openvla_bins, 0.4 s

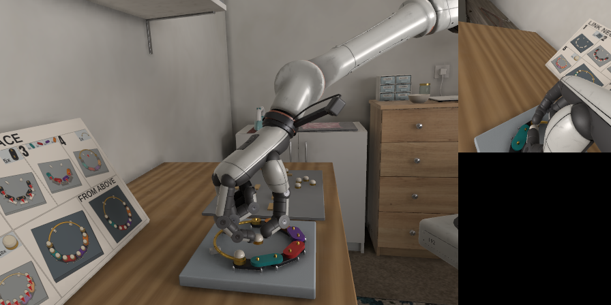R 47 148 559, 13 99 4, -94 14 -32, 2, tips 24 49 155, 26 81 157, 9 64 90, -15 60 80, -31 59 72. Base. Camera 334, -6 -97 -22

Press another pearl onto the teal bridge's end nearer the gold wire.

127 138 123 127 125 127 1 128 128 128 128 128 128 128 128 128 128 128 128 128 128 128 128 128 128
